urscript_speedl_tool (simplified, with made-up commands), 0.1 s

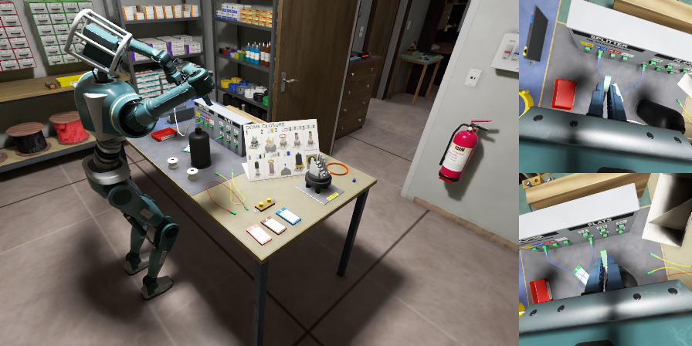R -247 554 1499, 35 87 34, 68 1 -73, 8. L -426 555 1689, 31 91 29, 68 0 -73, 8. Base. Camera 884, 2 55 84, 100 -3 0

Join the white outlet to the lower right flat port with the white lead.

right: speedl(in_tool([0.018, 0.032, 0.067, 0.00, 0.00, 0.00]), a=5)
right: rq_move(255)
left: speedl(in_tool([0.023, 0.032, 0.066, 0.00, 0.00, 0.00]), a=5)
left: rq_move(255)
set_base([0.000, 0.000, 0.00])
